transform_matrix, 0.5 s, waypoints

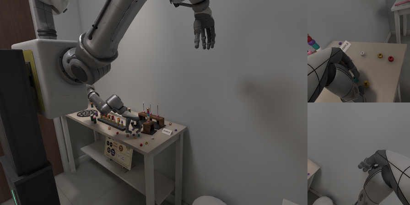R 500 -455 1338, 0 0 -100, 100 0 0, 104, tips 9 -10 133, 25 112 135, 7 113 135, -11 113 131. L 418 -75 836, -11 -13 -99, -74 67 0, 11, tips 17 -31 122, 18 -71 124, 7 -47 80, -11 -43 71. Base. Camera -230 -766 1298, 75 60 -27, 62 -78 -2
right matrix: 0.000 1.000 -0.003 0.500 1.000 0.000 0.003 -0.455 0.003 -0.003 -1.000 1.338; gripper: 0.104; thumb: 0.009 -0.010 0.133; index: 0.025 0.112 0.135; middle: 0.007 0.113 0.135; ring: -0.011 0.113 0.131
left matrix: -0.661 -0.741 -0.114 0.418 -0.731 0.671 -0.125 -0.075 0.169 0.000 -0.986 0.836; gripper: 0.011; thumb: 0.017 -0.031 0.122; index: 0.018 -0.071 0.124; middle: 0.007 -0.047 0.080; ring: -0.011 -0.043 0.071
base: 0.000 0.000 0.000

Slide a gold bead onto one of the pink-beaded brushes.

right matrix: 0.000 1.000 -0.002 0.500 1.000 0.000 0.001 -0.455 0.001 -0.002 -1.000 1.338
left matrix: -0.661 -0.742 -0.112 0.415 -0.731 0.670 -0.128 -0.085 0.170 -0.003 -0.985 0.800; thumb: 0.016 -0.031 0.122; index: 0.018 -0.070 0.124; ring: -0.011 -0.043 0.072
